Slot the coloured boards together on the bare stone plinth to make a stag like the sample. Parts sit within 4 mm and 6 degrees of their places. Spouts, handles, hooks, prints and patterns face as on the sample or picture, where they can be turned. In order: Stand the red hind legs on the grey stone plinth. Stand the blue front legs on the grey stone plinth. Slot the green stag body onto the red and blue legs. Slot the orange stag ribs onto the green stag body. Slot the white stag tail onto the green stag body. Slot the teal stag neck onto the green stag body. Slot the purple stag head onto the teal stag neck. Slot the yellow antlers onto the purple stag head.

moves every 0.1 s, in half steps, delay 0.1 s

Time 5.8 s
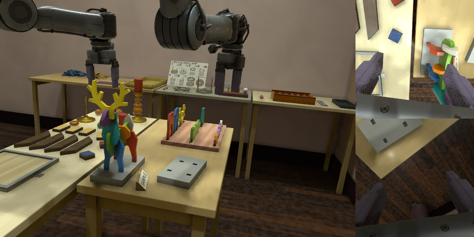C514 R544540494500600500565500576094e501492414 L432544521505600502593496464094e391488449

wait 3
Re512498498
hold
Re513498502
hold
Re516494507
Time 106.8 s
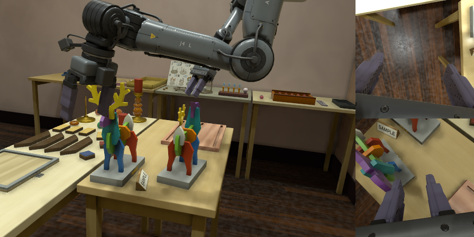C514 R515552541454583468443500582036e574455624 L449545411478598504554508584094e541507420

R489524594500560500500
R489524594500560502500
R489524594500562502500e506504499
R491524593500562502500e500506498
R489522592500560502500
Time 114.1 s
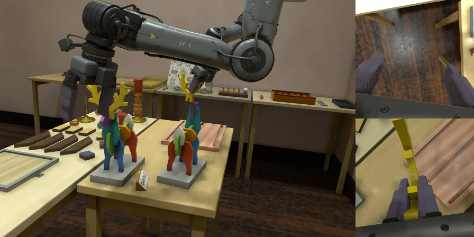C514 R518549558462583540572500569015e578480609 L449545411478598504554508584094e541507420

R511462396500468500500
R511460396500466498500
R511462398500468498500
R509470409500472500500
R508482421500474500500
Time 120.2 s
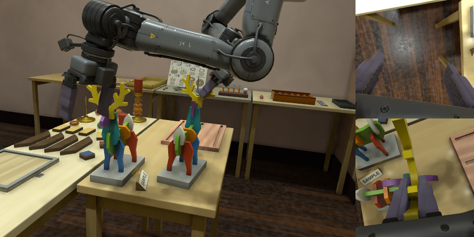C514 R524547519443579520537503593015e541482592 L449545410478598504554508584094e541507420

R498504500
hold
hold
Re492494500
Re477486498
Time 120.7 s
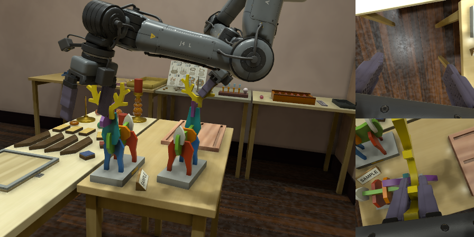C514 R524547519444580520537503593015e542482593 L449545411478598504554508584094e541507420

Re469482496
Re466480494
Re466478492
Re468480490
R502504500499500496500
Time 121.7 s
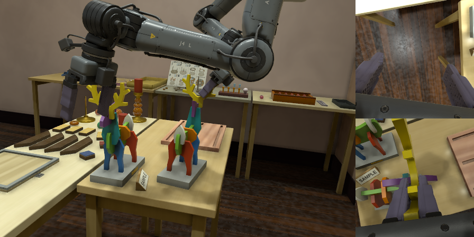C514 R525547519441578522537502593015e528476587 L449545411478598504554508584094e541507421

R500506512481498495500
R507506503496502509500
R507504493506502509500
R501504494507500495500e540530517
R498504500506500489500
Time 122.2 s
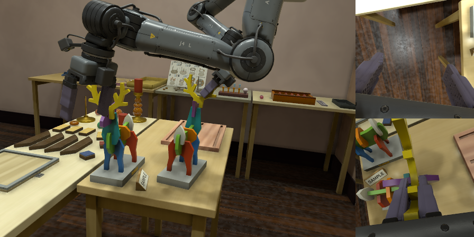C514 R526547519438576516537511592015e523472586 L448545410478598504554508584094e541507420

hold
R500504498
hold
hold
hold
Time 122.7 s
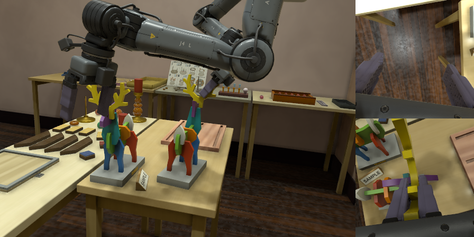C514 R525547519441578518537507593015e529475590 L449545411478598504554508584094e541507420

Re494492499
Re485488497
R500504500499498496500
R498504500502498491500e513502514
R498504502505500495500
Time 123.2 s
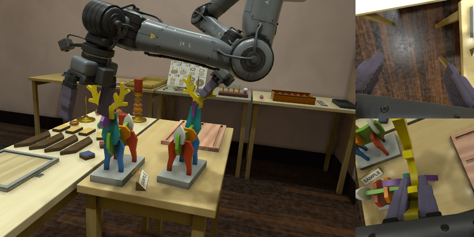C514 R525547519441579518537506593015e527473589 L448545411478598504554508584094e541507420

R504506501508502509500
R506506499503500514500e473502466
R501504504486498501500e488478510
R498504511478498494500e496468531
R501506508491500504500e490486500
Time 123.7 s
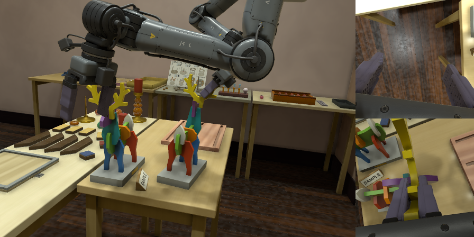C514 R526547520439577517537508593015e524472587 L449545410478598504554508584094e541507420

R504504497e497508486
R499500494505500495500e527518513
R496500501506500489500e543520533
R498500502503500493500
hold
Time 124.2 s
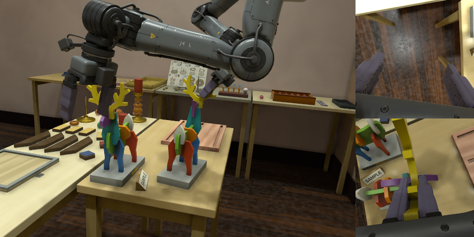C514 R525548521441579516537509592015e528473590 L449545411478598504554508584094e541507420

hold
hold
hold
R500506498500500498500
R500510498
R500512498
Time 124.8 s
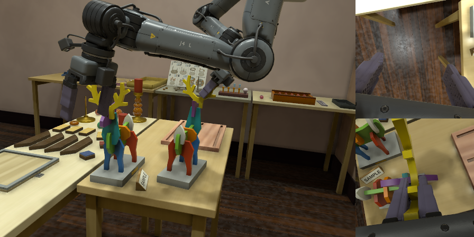C514 R525548520441579516537509593015e529474591 L449545411478598504554508584094e541507420

R497512496
R497512496
R500512498
R500510498
hold
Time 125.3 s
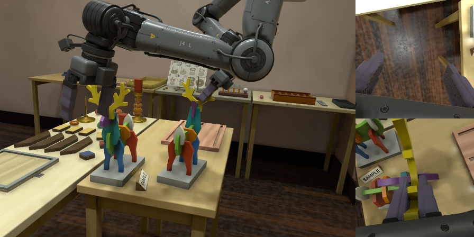C514 R525551520441579516537509593015e528474589 L449545411478598504554508584094e541507420

hold
R499502494503498493500
R494498491508498488500
R492498491510500488500
R492500491508500490500
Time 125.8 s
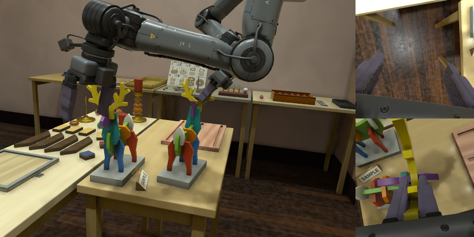C514 R524550518444581518537504593015e533478591 L449545411478598504554508584094e541507420

R495500495505498495500
hold
hold
hold
R500502500500500498521
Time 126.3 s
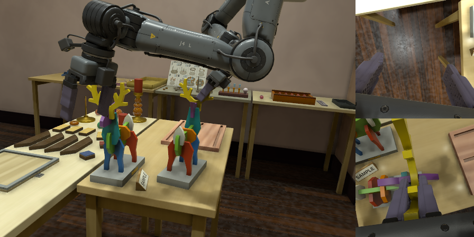C514 R523550518447582522536499593015e539482591 L449545411478598504554508584094e541507420

R500500502499500496500
hold
hold
hold
hold
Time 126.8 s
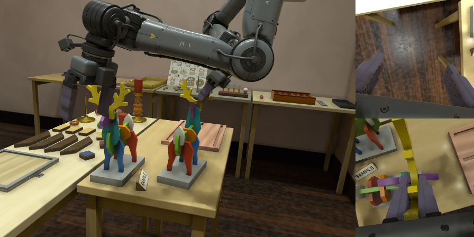C514 R523550518448583521536498593015e540482592 L449545411478598504554508584094e541507420

hold
hold
hold
R506496499499500496500
R515492495499500494500
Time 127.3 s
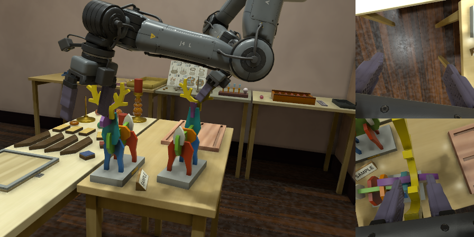C514 R523550518449583521536498593036e541482592 L449545411478598504554508584094e541507420

R531486490499500492500
R543482482496500489500
R559480477493500485500
R570480473492500481500e546526493
R580482469492500477500
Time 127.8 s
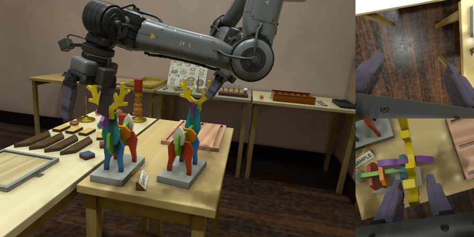C514 R533546514457588519536498593036e550487593 L449545411478598504554508584094e541507420

R580486469491500475500
R572488472492500477500
R561490476492500481500
R541492482495500487500
R526496489497500493500
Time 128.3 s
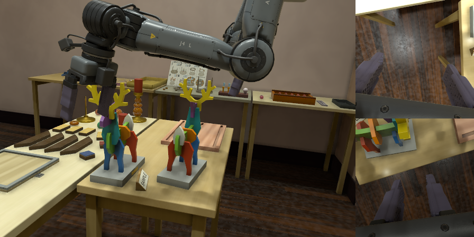C514 R553542506477597511535498593036e565494591 L449545411478598504554508584094e541507420

R511498496
hold
hold
hold
hold
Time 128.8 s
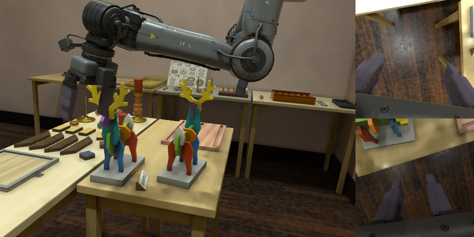C514 R557541505480597510535498594036e567495590 L449545411478598504554508584094e541507420

hold
hold
hold
hold
hold
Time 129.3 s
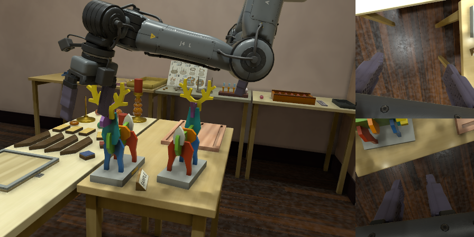C514 R557541505480597510535498594036e567494590 L449545411478598504554508584094e541507420

done
